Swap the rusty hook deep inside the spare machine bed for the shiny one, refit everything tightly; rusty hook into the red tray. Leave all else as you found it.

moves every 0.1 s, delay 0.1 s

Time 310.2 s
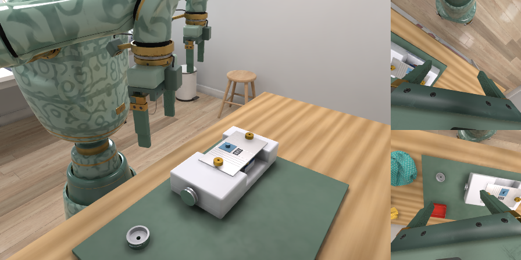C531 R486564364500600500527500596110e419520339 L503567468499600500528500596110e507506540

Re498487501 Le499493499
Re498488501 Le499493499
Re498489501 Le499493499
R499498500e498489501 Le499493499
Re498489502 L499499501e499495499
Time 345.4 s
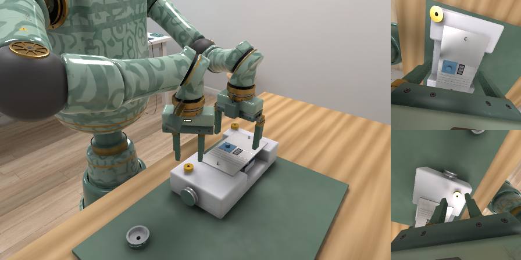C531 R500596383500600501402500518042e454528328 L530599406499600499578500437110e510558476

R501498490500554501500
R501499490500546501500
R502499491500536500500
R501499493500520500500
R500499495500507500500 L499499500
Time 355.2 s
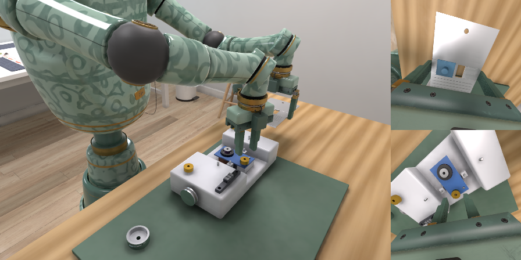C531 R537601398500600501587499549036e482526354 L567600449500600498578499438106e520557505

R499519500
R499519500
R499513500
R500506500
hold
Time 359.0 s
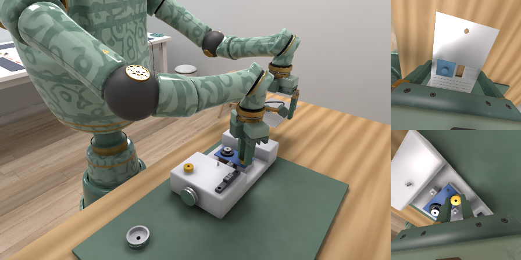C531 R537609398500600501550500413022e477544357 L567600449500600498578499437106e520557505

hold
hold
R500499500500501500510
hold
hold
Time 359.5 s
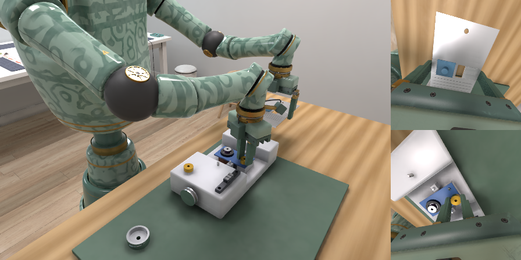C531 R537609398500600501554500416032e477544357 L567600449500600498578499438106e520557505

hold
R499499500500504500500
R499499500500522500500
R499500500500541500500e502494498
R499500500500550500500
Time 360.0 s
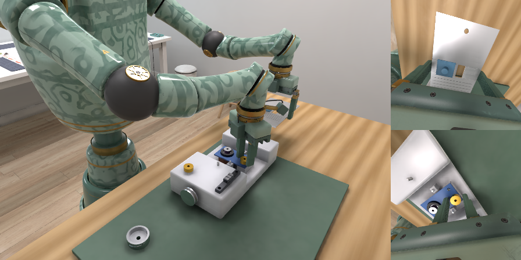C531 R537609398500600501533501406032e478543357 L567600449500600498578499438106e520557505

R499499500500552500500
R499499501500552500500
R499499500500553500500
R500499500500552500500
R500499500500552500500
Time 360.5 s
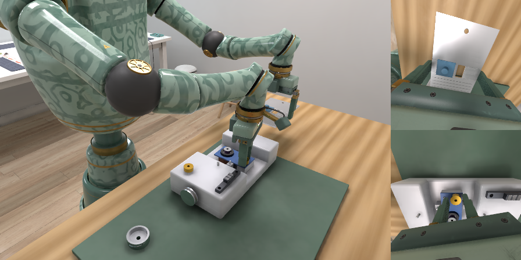C531 R537609398500600501449501414032e478541356 L567600449500600498578499438106e520557505

R499500500500552500500
R499500500500553500500
R500499500500552500500
R500499501500552500500
R499499501500552500500e504492500
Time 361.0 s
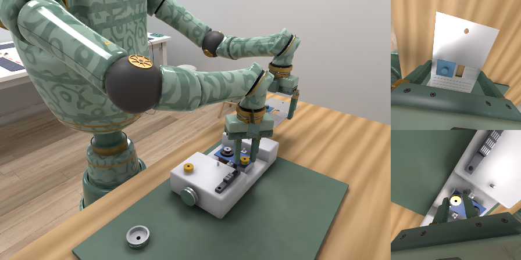C531 R537609398500600501400500506032e479539356 L567600449500600498578499438106e520557505

R499499500500552500500
R499499500500552500500
R499500500500552500500
R500500500500551500500
R500499500500552500500
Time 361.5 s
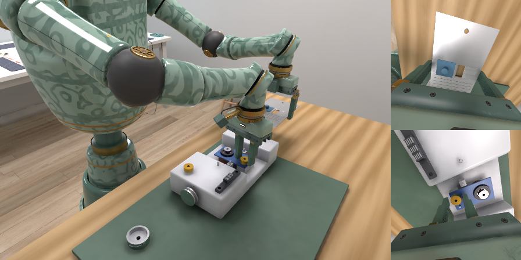C531 R537609398500600500449500586032e480536356 L567600449500600498578499438106e520558505

R499499500500552500500
R499499500500552500500
R499500500501552500500
R500499501500552500500
R499499500500552500500e504491501
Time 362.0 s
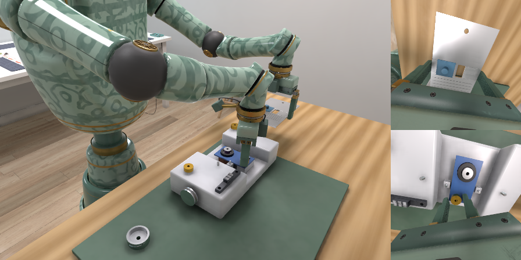C531 R537609398500600501543499590032e481533356 L567600449500600498578499438106e520558505

R499499500500549500500
R499499500500530500500
hold
R500500500500501500500
R500500500500500500479
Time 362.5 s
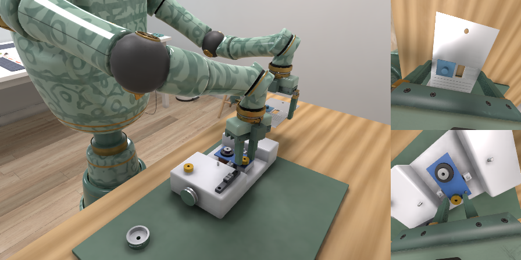C531 R537609398500600501585500553032e482531356 L567600449500600498578499438106e520557505

hold
hold
hold
R499499501500496500500
R499499501500478500500
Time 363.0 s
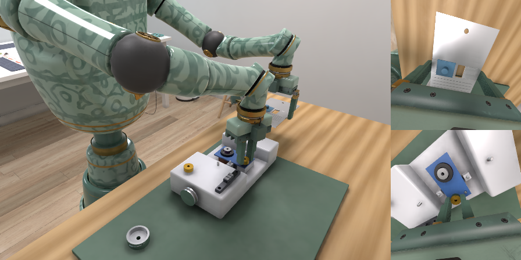C531 R537609398500600501584500555022e482531356 L567600449500600498578499438106e520557505

R499499501500458500500
R499499500500449500500
R499499500500448500500
R499499500500448500500
R499499500500447500500
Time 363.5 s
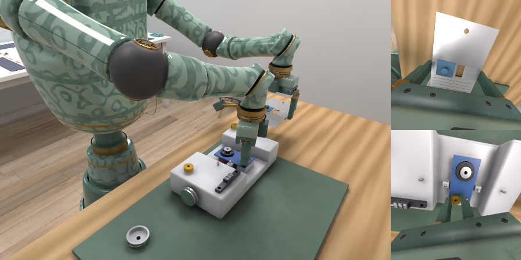C531 R537609398500600500520500598022e481533356 L567600449500600498578499438106e520557505

R499499500501447500500
R499499500501448500500
R499499500500447500500
R499499499500447500500
R499499499500447500500
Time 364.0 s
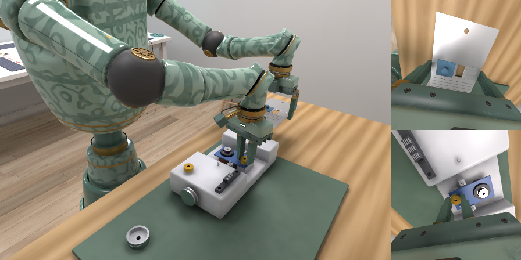C531 R537609398500600501428499570022e480537356 L567600449500600498578499438106e520557505

R499499499500447500500
R499499499500447500500
R499499499500447500500
R499499499500448500500e500501500
R499499499500448500500
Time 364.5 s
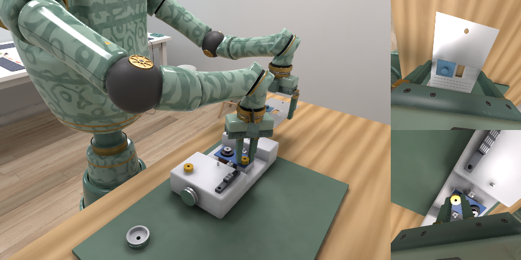C531 R537609398500600501405500469022e479540356 L567600449500600498578499438106e520558505

R500499499500447500500
R500499499500448500500
R500499499500447500500
R500499499500447500500
R500499499500447499500
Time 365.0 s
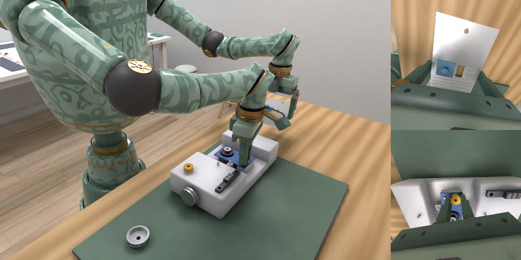C531 R537608398500600501465500406022e478541356 L567600449500600498578499437106e520558505

R500499500500447499500
R500499500500447500500
R500499500500450500500
R500499500500469500500
R500499500500490500500
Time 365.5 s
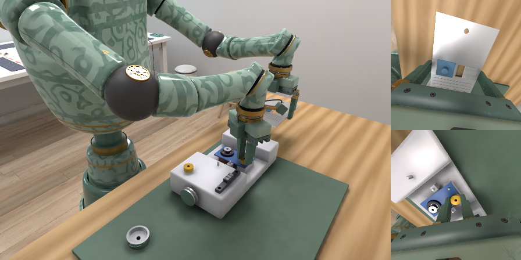C531 R537608398500600500554500416022e478544357 L567600449500600498578499437106e520558505

hold
hold
R500499500500500500510
hold
hold
hold
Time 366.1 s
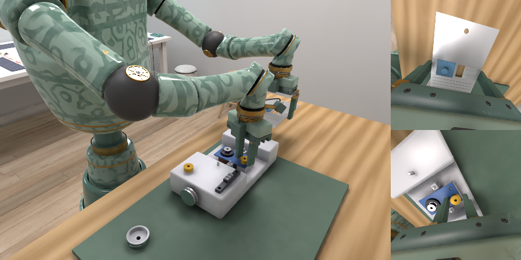C531 R537608398500600500557500418032e478544357 L567600449500600498578499438106e520558505

R499499501500503500500
R499499501500522500500
R499500500500541500500
R500500500500550500500
R500499500500552500500
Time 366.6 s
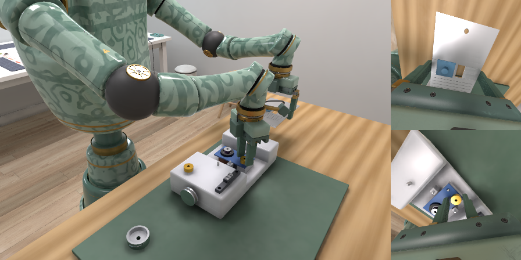C531 R537608398500600500520501402032e478543357 L567600449500600498578499438106e520558505

R499499500500552500500e502493498
R499499500500553500500
R499499500500553500500
R500499500500552500500
R499500500499552500500
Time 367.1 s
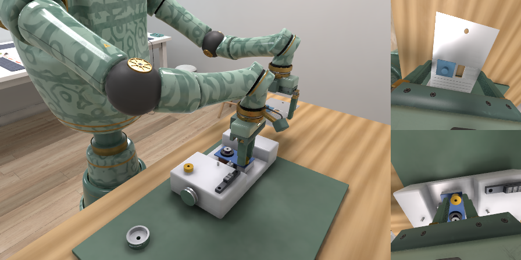C531 R537608398500600501429501429032e479540356 L567600449500600498578499438106e520557505

R499500500499552500500
R500499501500552500500
R500499500500553500500
R499499500500552500500
R499500500500552500500
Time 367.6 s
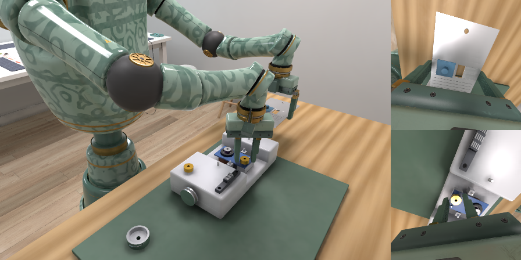C531 R537608398500600501402500519032e479538356 L567600449500600498578499438106e520557505

R499500500500552500500e503492499
R500499500500552500500
R500499500500552500500
R499499500500552500500
R499499500500552500500
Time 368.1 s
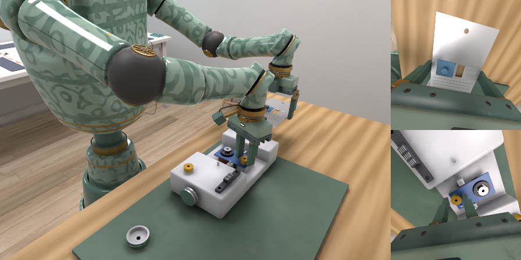C531 R537608398500600501462499592032e481535355 L567600449500600498578499438106e520558505

R499499500500552500500
R500500501500553500500
R500499501500552500500
R499499500500552500500
R499499500500548500500
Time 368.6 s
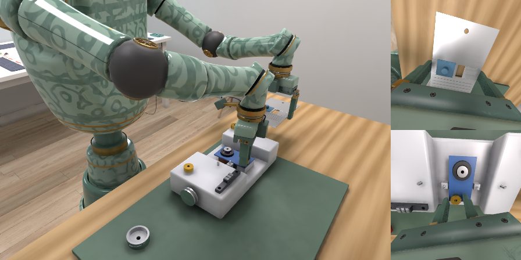C531 R537608398500600501556499583032e482532356 L567600449500600498578499438106e520558505

R499500500500530500500
R500499500500511500500
hold
R499499500500500500479
R499500501
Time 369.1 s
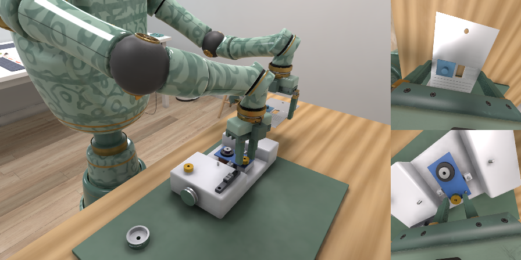C531 R537608398500600501582500557032e482531356 L567600449500600498578499438106e520558505

hold
hold
R499500500500496500500
R499500500500477500500
R499500500500458500500
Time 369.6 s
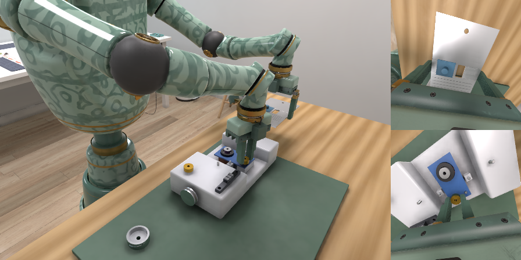C531 R537608398500600501578500562022e482532356 L567600449500600498578499438106e520558505

R499500500500449500500
R499500500500447500500
R499500500500447500500
R499500500500447500500e499503500
R499500500500447500500
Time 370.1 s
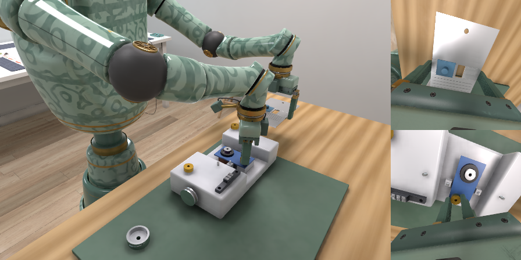C531 R537608398500600500494500600022e481535356 L567600449500600498578499438106e520558505

R499500500500448500500
R499500500500447500500
R499500500500447500500
R499500500500447500500
R499500499500448500500
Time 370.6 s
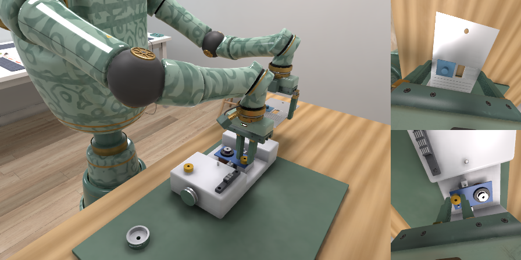C531 R537608398500600500413500549022e480538356 L567600449500600498578499438106e520558505

R499500499500448501500
R499500499500448501500
R499500499500447500500
R499500499500448500500
R500500499500448500500
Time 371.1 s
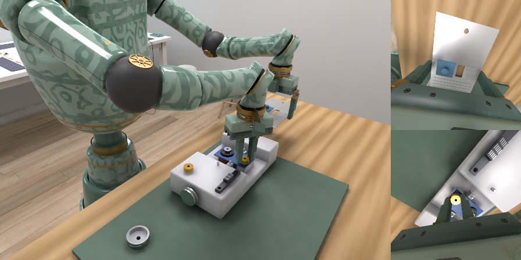C531 R537608398500600501411500454022e479540356 L567600450500600498578499438106e520558505

R500500500500448500500
R500500500500447500500
R500500500500448500500
R500500500500447500500
R500499500500447500500
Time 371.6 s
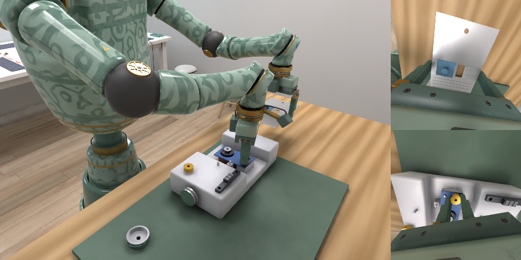C531 R537608398500600500490500401022e478543357 L567600449500600498578499437106e520558505

R500499500500447500500
R500499500500451500500
R500499500500470500500
R500500500500489500500
hold
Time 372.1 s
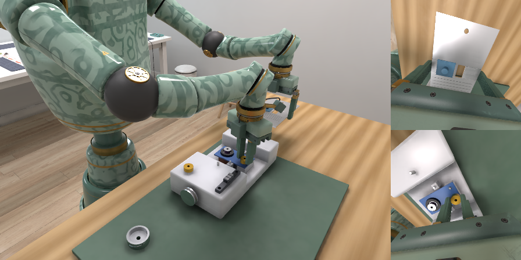C531 R537608398500600500561500421022e477544357 L567600449500600498578499438106e520558505

hold
R500500500500500500510
hold
hold
hold
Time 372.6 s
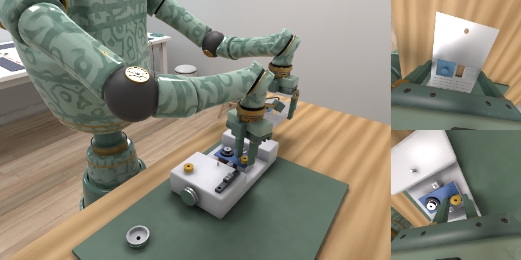C531 R537608398500600500562500422032e477544357 L567600449500600498578499438106e520558505

R499499501500504500500
R499499500500522500500e501495498
R499499500500541500500
R499499500500551500500
R499499500500553500500
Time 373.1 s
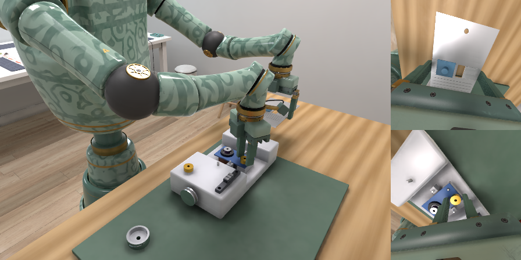C531 R537608398500600501525501403032e478543356 L567600449500600498578499438106e520558505

R500500500500552500500
R500500500500551500500
R499499500500552500500
R499499500500553500500
R500499500500552500500
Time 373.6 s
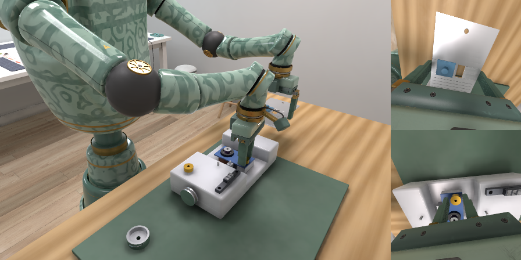C531 R537608398500600501433501426032e478541356 L567600449500600498578499438106e520558505

R500499500499552500500
R499500501500552500500e504492500
R499500501500551500500
R499499500500552500500
R499499500500552500500
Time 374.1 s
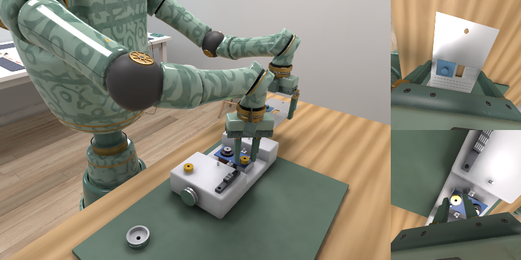C531 R537608398500600501401500514032e480538356 L567600449500600498578499438106e520557505

R500499500500553500500
R500499500500552500500
R499499500500552500500
R499499500500552500500
R499500500500552500500
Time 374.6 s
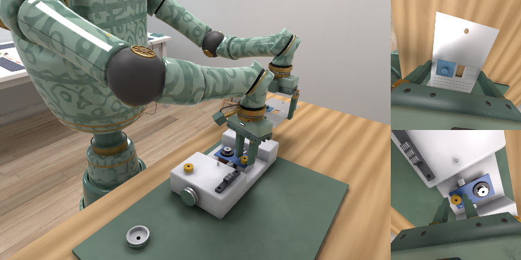C531 R537608398500600501457500590032e480535355 L567600449500600498578499438106e520558505

R500500500500552500500
R499499500500551500500
R499499500500552500500
R500499500500553500500
R500500500500549500479e503491501
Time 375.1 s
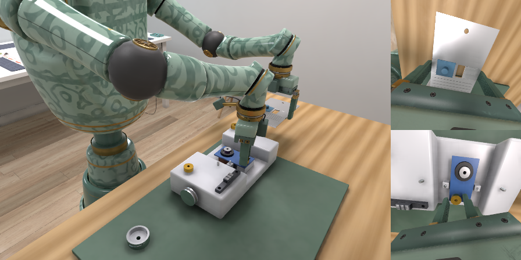C531 R537608398500600500551500586032e481532356 L567600449500600498578499438106e520558505

R499499501500530500500
R499499500
hold
R499499500500496500500
R499499500500478500500
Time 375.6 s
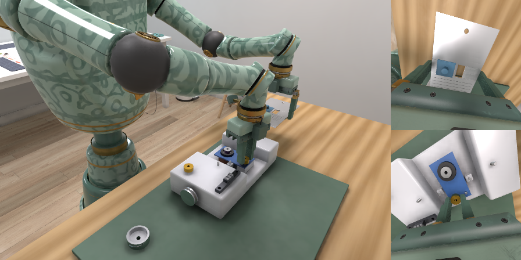C531 R537608398500600501578500562022e482531356 L567600449500600498578499438106e520557505

R499499500500458500500
R499498500500449500500
R499498500500448500500
R499498500500448500500
R499498500500447500500
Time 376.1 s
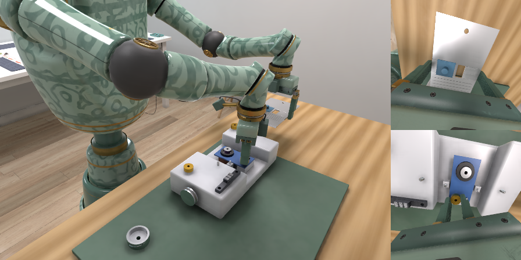C531 R537608398500600500509500600022e481534356 L567600449500600498578499438106e520557505

R499498500500447500500
R499498500500447500500
R499497500500447500500
R499497499500447500500
R499497499500447500500
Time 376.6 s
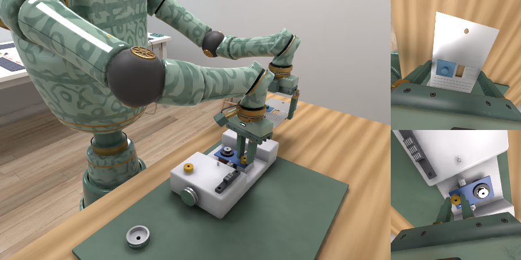C531 R537608398500600501428500569022e480537356 L567600449500600498578499438106e520557505

R499497499500447500500
R499497499500448500500
R499497499500448500500
R499497499500447500500
R500496499500447500500
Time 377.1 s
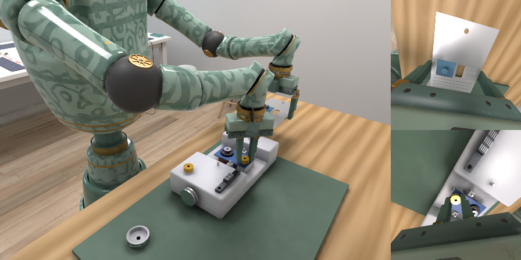C531 R537608398500600501405500468022e479540356 L567600449500600498578499438106e520557505

R500496499500448500500
R500496499500448500500
R500496499500448499500
R500496499500447499500
R500496500500447499500
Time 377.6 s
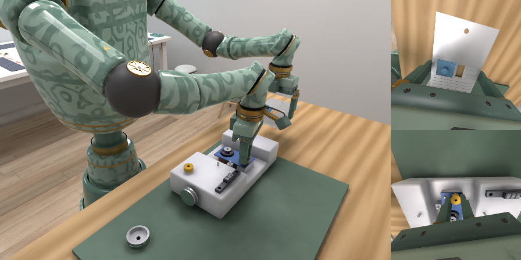C531 R537608398500600501465501406022e478542356 L567600449500600498578499438106e520557505

R500495500500448499500
R500495500500447500500
R500495500500450500500e501498499
R500495500500469499500
hold
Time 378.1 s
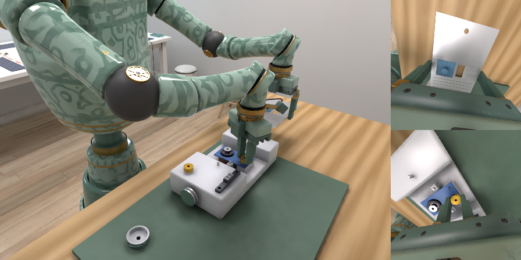C531 R537607398500600500563500422022e478543356 L567600449500600498578499437106e520558505

hold
R499500500500500501500
hold
hold
R499492500500519499500
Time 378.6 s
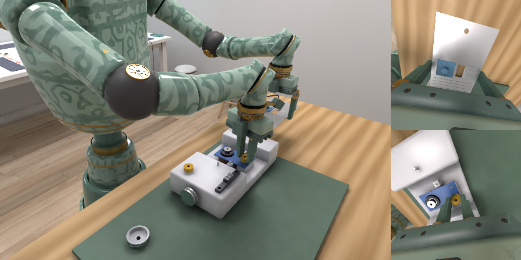C531 R537607398500600500566501425022e478543357 L567600449500600498578499438106e520558505

R499485499500539499500
R495484496500549500500
R489488493500553501500
R481494486500554500500
R474498481500555500500
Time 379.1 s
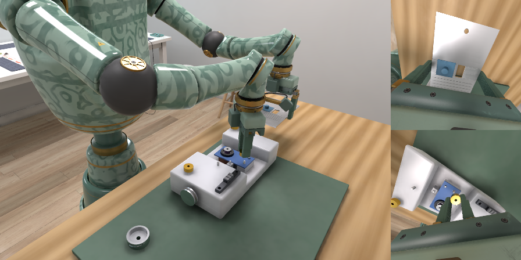C531 R535601396500600501504501400022e477539352 L567600449500600498578499438106e520558505

R468499476500556500500
R465499474500556501500
R467500476501555501500
R472501480500555501500
R479504486500552501500
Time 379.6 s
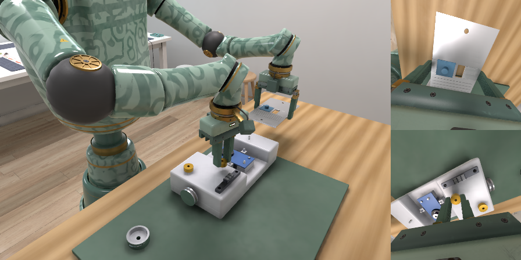C531 R519601384501600501416501446022e464534337 L567600449500600498578499438106e520558505

R487507491500545501500
R494509496500526500500
R498509499500509500500
R499505500
hold
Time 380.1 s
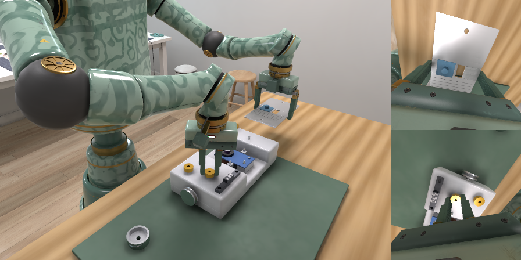C531 R513605379500600501400500507022e459534333 L567600449500600498578499438106e520558505

hold
R500500500500500500510
hold
hold
hold
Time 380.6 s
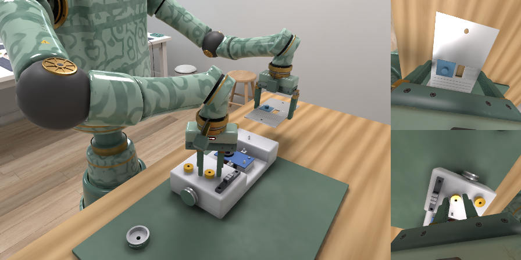C531 R513605379500600501400500506032e459534333 L567600449500600498578499438106e520558505

R499497500
R499492500
R500487501
R501486503
R503489506500508500533
R505494510500521500500
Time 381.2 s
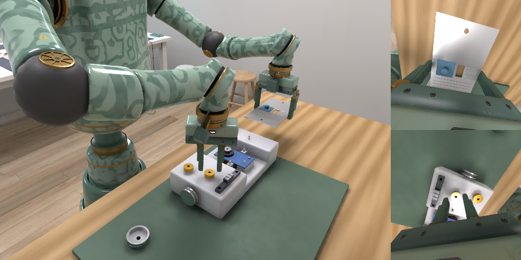C531 R513600380500600501400500508032e460531333 L567600449500600498578499438106e520558505

R509497516499535500500
R512499521500547500500
R514499525500554500500
R515499528500556500500
R516499529500556500500
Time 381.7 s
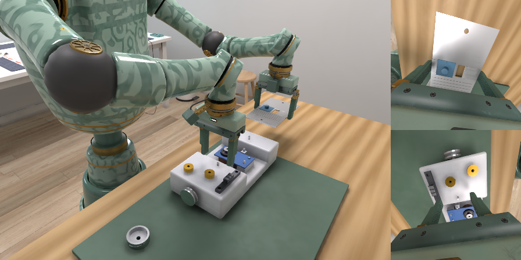C531 R519599390500600501435499576065e471529341 L567600449500600498578499438106e520558505

R515499529500555500500
R514499527500555500500
R512499523500556500500
R510500518500551499500
R507503513500542499500
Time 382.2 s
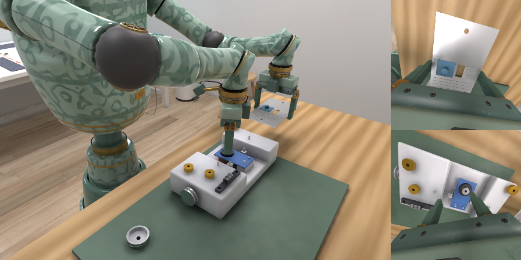C531 R527599405499600500533500595065e481525352 L567600449500600498578499438106e520558505

R503506508500528500500
R502507504500512500500
R500507501
hold
hold
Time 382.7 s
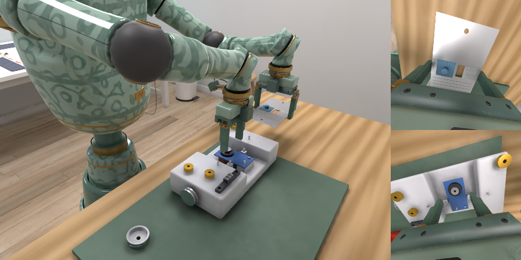C531 R529602407499600500562500578065e483526355 L567600449500600498578499438106e520558505

hold
hold
hold
R499507501
R499514501501500500500
R500517501
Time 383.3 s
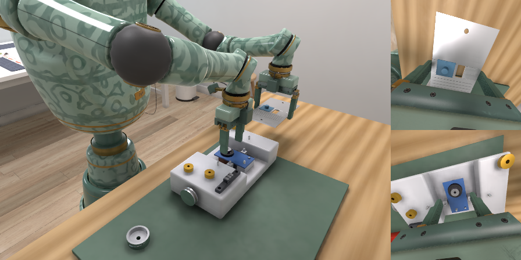C531 R529605408499600501562500579065e483529356 L567600449500600498578499438106e520558505

R500516500
R499512500
R499508500
hold
hold
